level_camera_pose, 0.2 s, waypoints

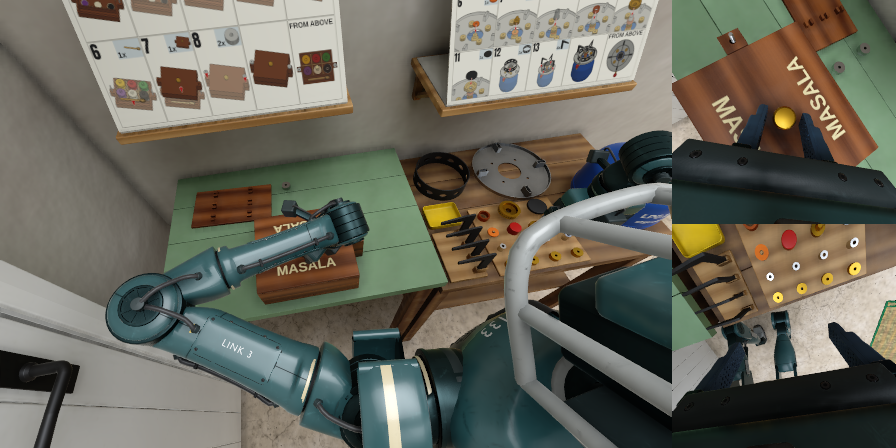R 446 532 314, 0 100 0, 100 0 6, 110. L -91 587 335, -47 83 31, 56 0 83, 42. Base. Camera 686, -3 84 54, 100 3 0
R612633328500600500600500506110 L477647334453583531556500583042 B500500500

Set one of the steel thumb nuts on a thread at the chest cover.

L477646333453583531556500583042
